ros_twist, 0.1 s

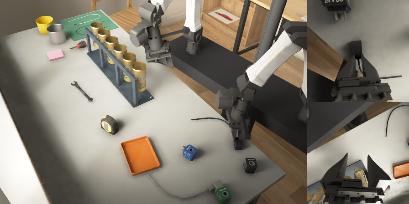R 284 -226 936, -16 21 -97, 64 76 6, 58. L 290 160 778, -1 1 -100, 77 -64 -2, 17. Camera 1035 491 1696, -48 -53 -69, -75 66 1

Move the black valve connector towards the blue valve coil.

right_twist: {linear: {x: 0.000, y: 0.000, z: 0.000}, angular: {x: 0.00, y: 0.00, z: 0.00}}
right_gripper: {position: 0.058}
left_twist: {linear: {x: 0.035, y: -0.079, z: 0.091}, angular: {x: 0.00, y: -0.07, z: 0.44}}
left_gripper: {position: 0.007}
